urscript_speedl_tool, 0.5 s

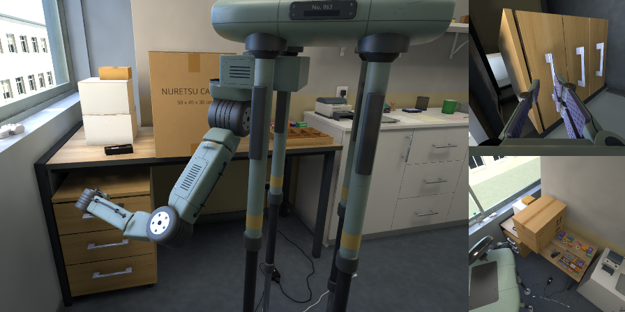R -505 605 1056, -17 56 81, -3 82 -57, 26. Base. Camera 1194, 1 33 94, 100 -2 0

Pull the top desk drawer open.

speedl(in_tool([-0.058, 0.077, 0.117, 0.49, -0.10, -0.31]), a=5)
rq_move(200)
set_base([0.000, 0.000, 0.000])
